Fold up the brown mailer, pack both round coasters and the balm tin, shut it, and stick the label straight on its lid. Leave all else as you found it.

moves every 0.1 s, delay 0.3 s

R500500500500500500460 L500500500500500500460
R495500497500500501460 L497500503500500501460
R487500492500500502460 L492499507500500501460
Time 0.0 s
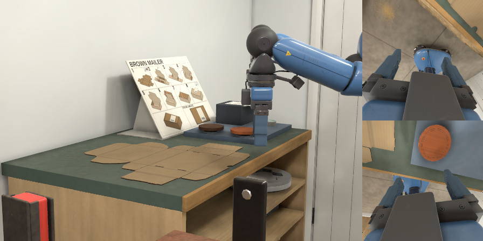C509 R564561683500600500511500599094e639528670 L546564562500600500510500599094e623526558

R483500489500499502460 L488500510500500501460
R481502489500499502460 L487501511500500501460
R482504490500500501460 L488502510500500501460
R482504490500500501460 L488502510500501501460
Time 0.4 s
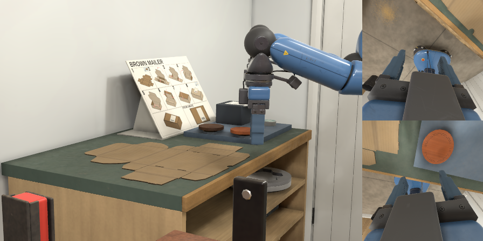C509 R560561681498600500510500599066e637527669 L544564564499600500510500599069e622525559

R483504489500500500460 L489502510500501500467
R483504489500500500460 L489501511
R483505490500500500471 L489502510
R483505490 L488502510
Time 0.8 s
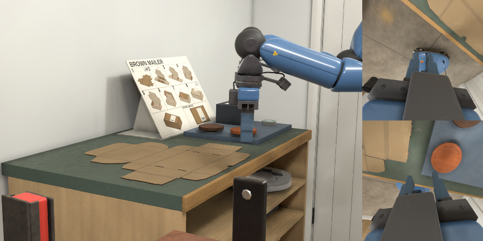C509 R553563677497600500510500600043e632524668 L539565569498600500511500599018e618523561

R483505489500501499500 L489503510500499499500
R484505489500501498500 L489502510
R488503492 L492501507500500499500
L497501503
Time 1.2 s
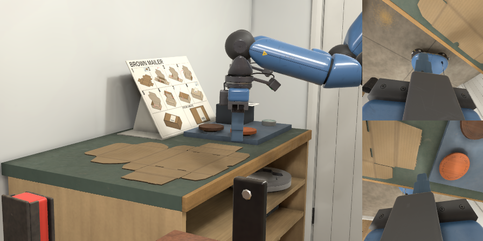C509 R544566671498600500510500599000e625520666 L533566574499600500511500599000e613520563

hold
hold
hold
hold
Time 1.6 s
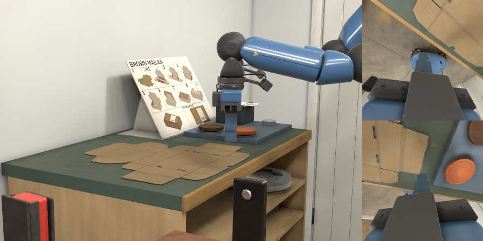C509 R540567669500600500511500599000e620517665 L530567576500600500511500599000e609516564

hold
B502503497
B506509493
R499500499500500499500 B511516488
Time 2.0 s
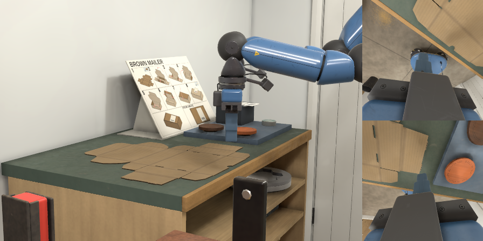C509 R540567669499600500511500599000e620517665 L530567576500600500511500599000e609517564

R498500498 B515521483
B519526479
R498501498500500500500 B522530476
L499500500 B525534472
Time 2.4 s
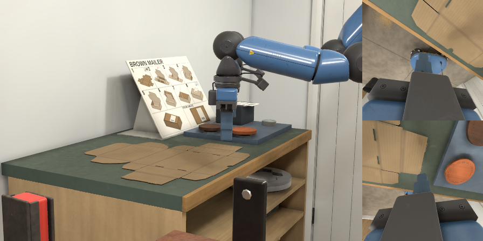C509 R539567669500600500514500599000e618517663 L526566577500600499513501599000e605517563

B528537469
B530540467
R500500500 B531542465
B532543464
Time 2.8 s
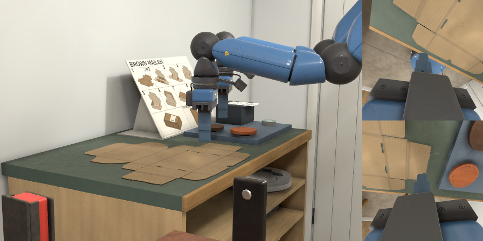C509 R531567667500600500522500598000e611516657 L512567577500600500521500598000e591517557

B532544464
B532544464
B531542465
B530540467
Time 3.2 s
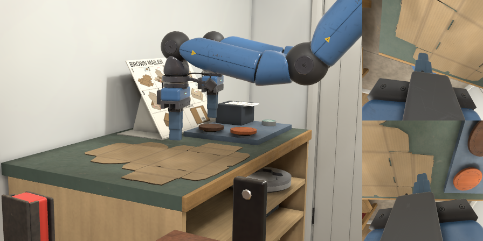C509 R523567667500600500532500595000e601517648 L493567579500600500532500595000e570517552

B528537469
B525534472
B522530475
B519526479
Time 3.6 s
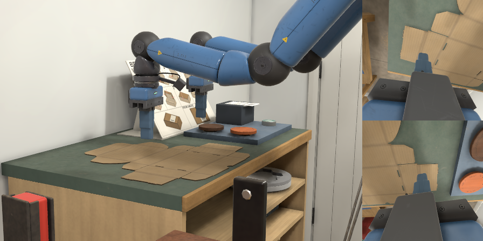C509 R514567668500600500542500591000e590517641 L475567584500600500542500591000e548516548

B515521483
B510515488
B506509492
B502504497
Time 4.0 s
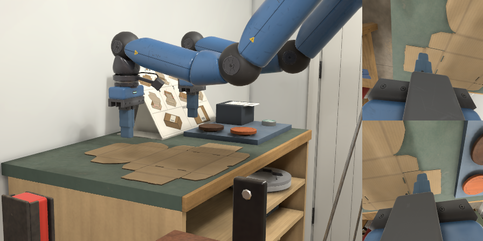C509 R508567669500600500548500587000e581517636 L463567588500600500548500588000e532516547

hold
hold
hold
hold
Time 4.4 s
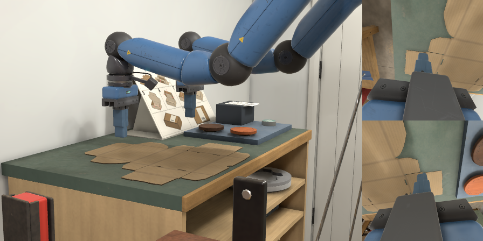C509 R506567670500600500550500587000e578517634 L460567589500600500550500587000e527516547

hold
R500520500502499499500 L500520501499502501500
R501540501503497498500 L501540502497503502500
R502547501504496498500 L502547502496503502500
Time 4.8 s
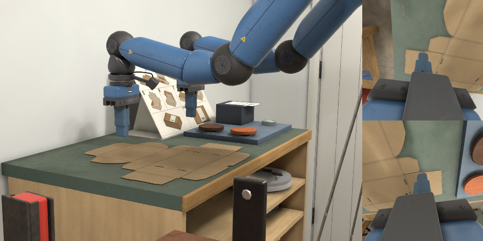C509 R507567670500600500550500587000e578517634 L460567589500600500550500587000e527516546

R501543502504497498500 L501543503497503502500
R501532501 L501533502498502502500
R500519499 L501520501
R498508495501500501500 L502508503
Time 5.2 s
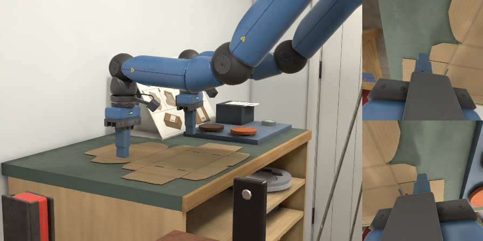C509 R507584670503600505546495588000e578517634 L460583590498600495553505584000e528516548

R497501493 L504501506
R497499494500500501500 L504499506501501501500
R498496498501500503500 L502497504502501502500
R498493498504499508500 L501494503505501507500
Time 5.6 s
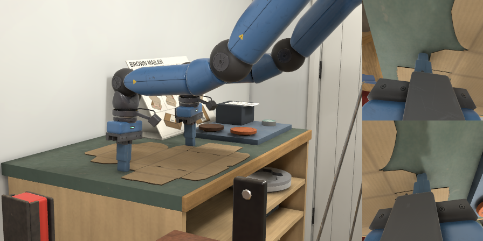C509 R507591669503600507546493589000e576515633 L461591591496600494554507584000e527515549

R498492497507498514500 L502491503509501513500
R498489495508498518500 L504489504512501516500
R498488493509498520500 L505488505513502518500
R496489491510501520500 L505489507512500518500
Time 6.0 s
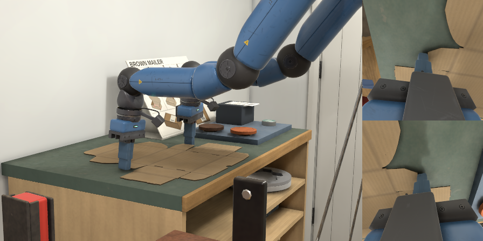C509 R506589669495599511546492588000e580519631 L461589592488599499555508583000e531519547

R495489490509504518500 L506489509511496516500
R494489490505505511500 L506489511507495510500
R493489488501505503500 L507489512503495503500
R490490485 L509490516501497499500
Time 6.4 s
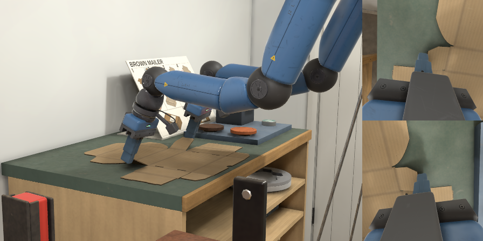C509 R505584666468591527549492587000e596529623 L463584594462591515552508585000e546529537

R489493482496500498500 L510494518500499496500
R487499480488497497500 L512500522503503488500
R485502478480495497500 L512502524507505480500
R485507478475495495500 L512506523508505475500
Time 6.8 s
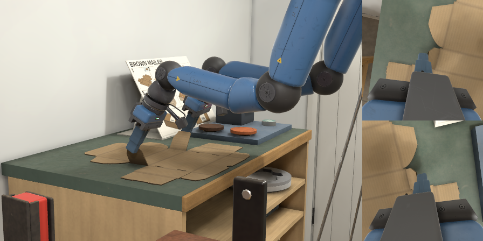C509 R502578661465588531554493584000e599530619 L466578599456588516546507589000e551530536

R487511479473496493500 L512511522508504474500
R489515483476497493500 L510515519505504476500
R491518486481496493500 L508517514503504480500
R494519490486496494500 L506518510502503485500
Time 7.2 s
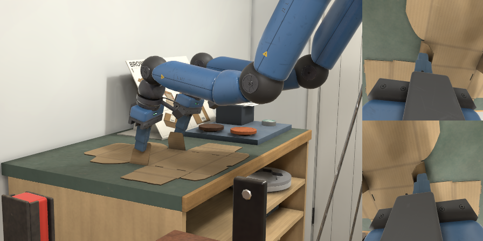C509 R496580651471596500549516586000e590526623 L471580609486596526550484585000e543526542

R497516494491497495500 L504517506500503489500
R500510497496499497500 L502510502
R501504498 L502504500
R503495501 L500495497500500499500
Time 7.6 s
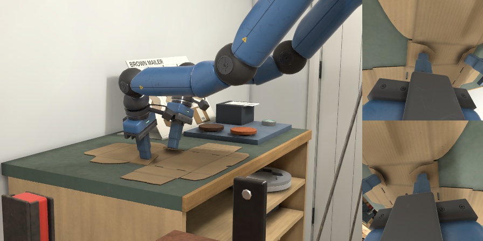C509 R492588646481594473547533582000e577517631 L474588615514594530547467582000e530517550

R505484506 L497484492499500500500
R509472515505500497500 L491472485494500504500
R515466520511500494500 L491466477489500506500
R527470518513500492500 L498469468487500507500
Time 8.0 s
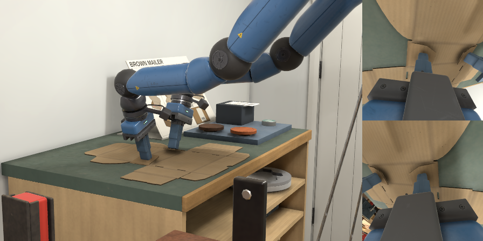C509 R493587646483594471548534581000e574515633 L474587614518594530547465581000e527514551

R539478512512500492500 L508478460488500507500
R551489501509500494500 L523489455491500506500
R560497491507500496500 L537498451493500504500
R565501487505500497500 L543501449494500503500
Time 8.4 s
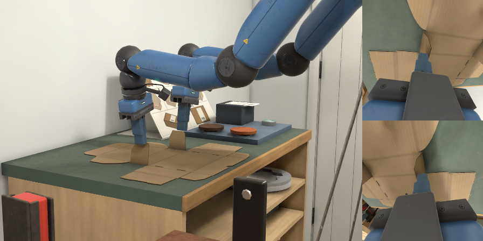C509 R502574654491599485550517585000e579518631 L472574603509598515550483585000e530518548

R565501486505500497500 L544501449495500502500
R565502487505500496500 L544502449495500502500
R560502488504500496500 L540502453495500502500
R537501492 L525501472
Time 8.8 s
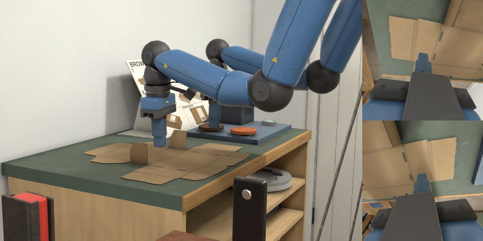C509 R528572650496600495550506586000e598530623 L488572582503600506551494586000e548530535

R513501497501500499500 L508500490498499500500
hold
L498501501499500500500
R499500501
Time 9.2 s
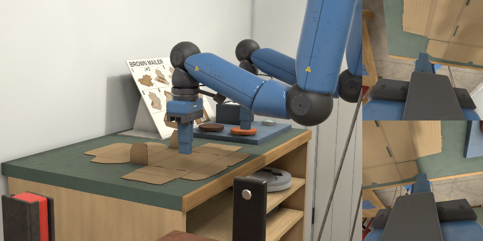C509 R549572646499600500551501586000e618535614 L502573566500600501551499586000e565535523

hold
R502499499 L502499499
R502499499 L502499499
R501499500
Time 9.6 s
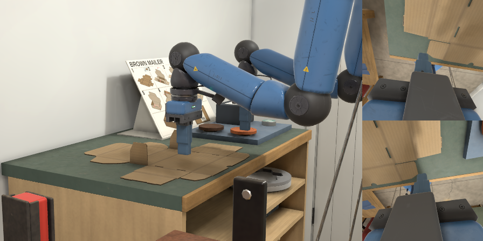C509 R548573647500600500550500586000e618535614 L501573566500600500550500586000e565535523

L500500500
hold
hold
R500514499502498499500 L500513500499502501500
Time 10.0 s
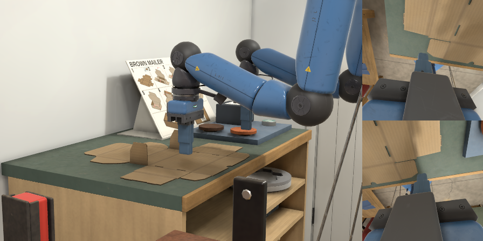C509 R549573646500600500550500586000e619535614 L502573566500600500550500586000e565535523

R500528499504497498500 L500528500497503502500
R500533499504497498500 L499533500496504503500
R499532499503497498500 L499531501497504503500
R499525499502498499500 L500525500498502502500
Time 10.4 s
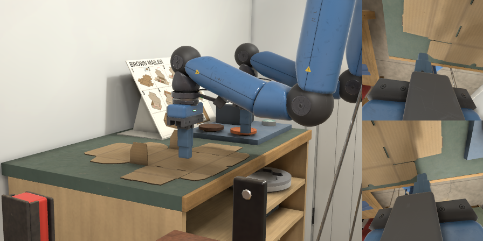C509 R548577646501600502549498587000e619535614 L502577566499600499552502585000e566535522

R499517499 L500517501
R499508497 L502508504
R497501494 L504501506
R497499494501500501500 L504498505
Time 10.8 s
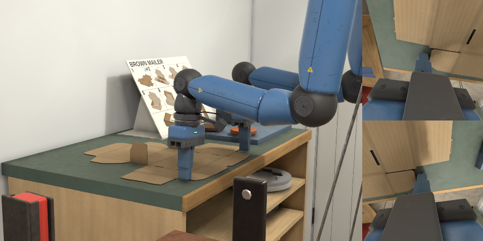C509 R548590646503600506546493589000e620535613 L501590566496600494555507583000e567535522

R498496497501500503500 L501496503502500502500
R498493498504500508500 L501493503506501508500
R498491497507499514500 L502491503509501513500
R498489495509498518500 L504489504512502516500
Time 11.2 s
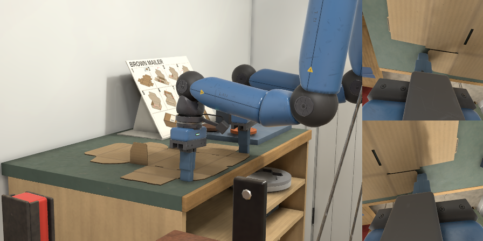C509 R547591644503600507546492589000e620535613 L502590568496600494555507583000e567535522

R497488494509498520500 L504488506513502518500
R496488492509500520500 L505488507513499518500
R494489491509503518500 L505489509512497516500
R493489490505505511500 L505489511507495510500
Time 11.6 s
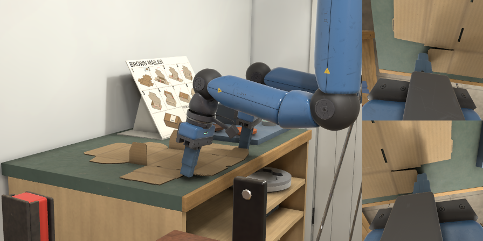C509 R547587644482596519547492588000e631536609 L502586569475596508555508583000e577536514

R492488488501505504500 L506488512503495503500
R491489486499503500500 L508490515501497499500
R489493483496501499500 L510493518500499496500
R486498480488498498500 L512498522503503488500
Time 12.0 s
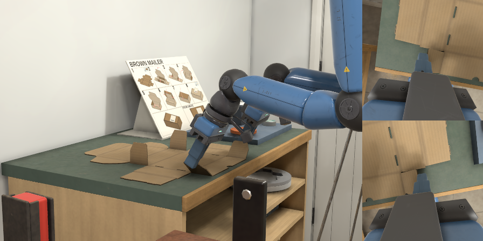C509 R545581640464588531553492584000e644534606 L505581572455588516548508588000e586534505

R485501478480495496500 L512501524507505480500
R486506478475494495500 L512506523508505476500
R487511479473496494500 L511510521508504474500
R488515483476497493500 L510515519505504476500
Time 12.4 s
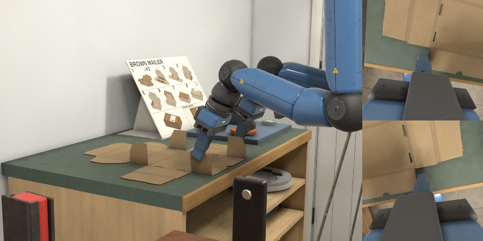C509 R540578632467592520553501585000e639535608 L509578580467592520549499587000e582535508

R490518486481496493500 L508518515503504480500
R494518490486496494500 L506519510501503485500
R497517494491497495500 L504517506500503489500
R499511497496498497500 L503510502500502494500
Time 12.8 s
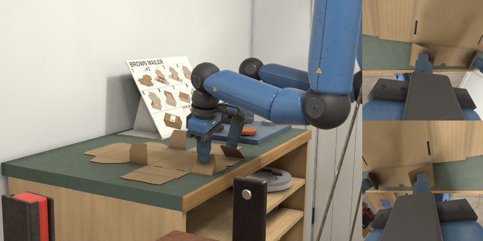C509 R535583625475596486549525583000e626536610 L514583588499596529550475583000e573536518

R500504499 L501503500
R502495502 L499494497
R505483506 L497483493499500500500
R506471513504500498500 L492472486495500503500
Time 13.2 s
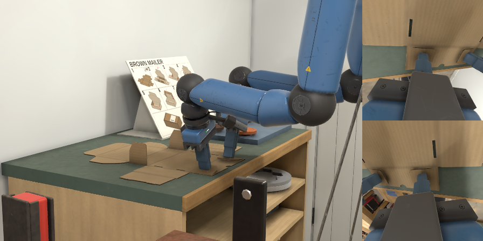C509 R533589622483594471548534581000e619535613 L515589591517594530548465581000e567535523

R503466515507500496500 L488466481492502507540
R487470508503500498500 L483467491497513512540
R470477499496500502500 L478472504504526516540
R462490490492500505500 L472481512506531516540
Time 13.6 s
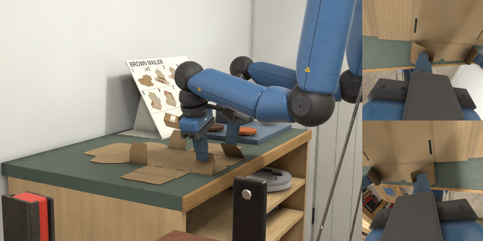C509 R535580626485595474548530582000e619535613 L513580587515596525549471582000e566535523

R460500483490500506500 L469489516503532514540
R460505480489500506500 L468495518501532511540
R461505479489501507500 L469499518499532509540
R462505478490501507500 L470501518498533508540
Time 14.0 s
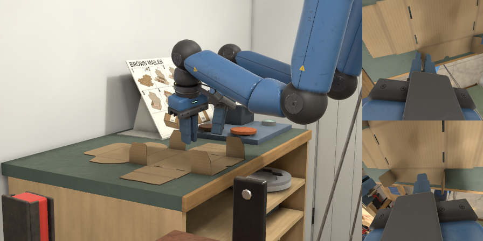C509 R522572624481593468547537580000e609533617 L502569588503596527581483556017e563535525

R464505480490500506500 L471501518498533508540
R478503488494500504500 L470501517498533507500
L470501517498533505500
R500500500 L471501517497533503500
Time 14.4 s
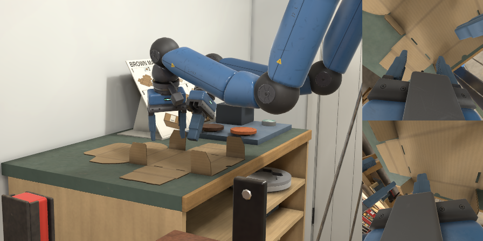C509 R505575614473585454543553573000e598530619 L488569597503597524600495509075e551531534

L474500516497531501500
L485499510498519501500
L496499502499506501500
L501500499
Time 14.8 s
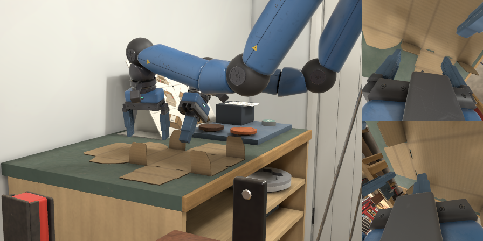C509 R501575612471582451542557571000e595529619 L475570604508598517591500459093e536522545

hold
R499501498 L500502499
R494511490 L499510500
R488521482 L499518501
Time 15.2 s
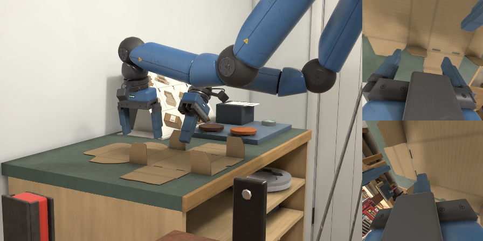C509 R501575612471582451542557571000e595529619 L473570606509598515586500449093e531518549

R486525479499500501500 L498522501
R487523480 L498522500
R493519488 L499521500
R499513496 L500520500
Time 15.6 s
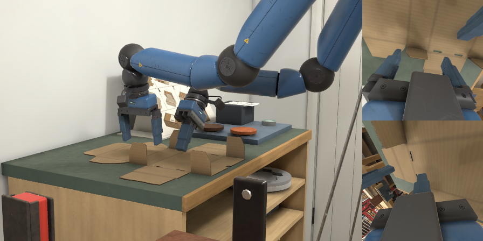C509 R498582607471582451541557571000e593528618 L472575606509598515586500449093e531518549

R503509500 L502512499
R504507501 L504503498
R505509501 L503499498
R506511501 L501500499500499500500
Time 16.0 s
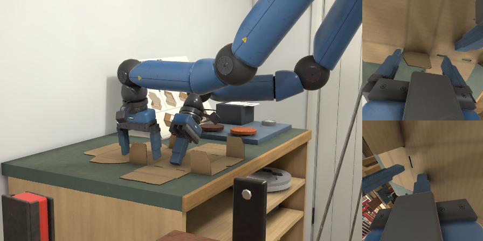C509 R495589602470581450541558570000e590527617 L472585606509598515586500449093e530517550

L502499499
L504497498
L506494497
L508492496
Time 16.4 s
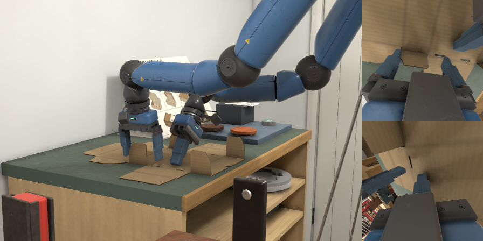C509 R495589602469581450540559570000e590527617 L473584605508598515587501450094e531518549

L511490494
L514489493
L518490490
L521493488
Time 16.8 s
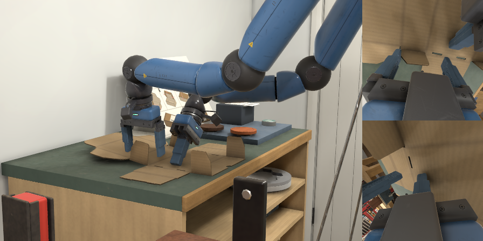C509 R495589603469580449540559570000e590527617 L475581604507598516587502450094e534520547

L522497487
L523500486
L522505487
L520509488
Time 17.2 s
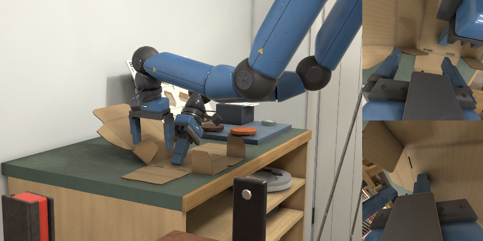C509 R495589603469580449540559570000e590527617 L481575601506598517587503450094e539524543

L518512489
L515514490
L509513493
L501510498
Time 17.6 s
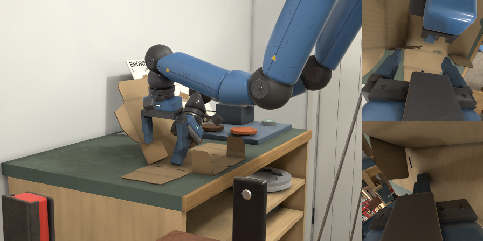C509 R495589603469580449540559570000e590527617 L489574596506598518586504450094e547529538

L489504505
L478500511
L471504516
L472505516
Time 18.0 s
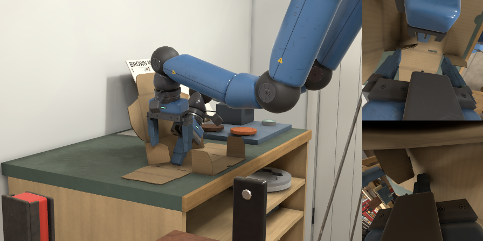C509 R495589603469580450540559570000e590527617 L492575595506598518586504450093e550530535

L492493503499500499500
L515479490500500501500
L534484480501499503500
L546498474501499503500
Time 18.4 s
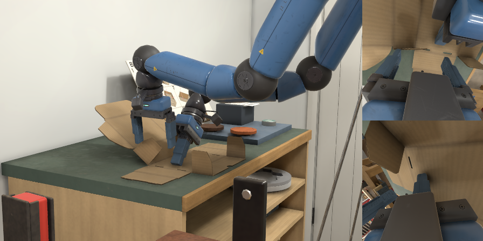C509 R495589603469580449540559570000e590527617 L481574601508598516586501450093e540525543

L549508471
L546515473500500499500
L531532482499501497500
L514545492498501495500
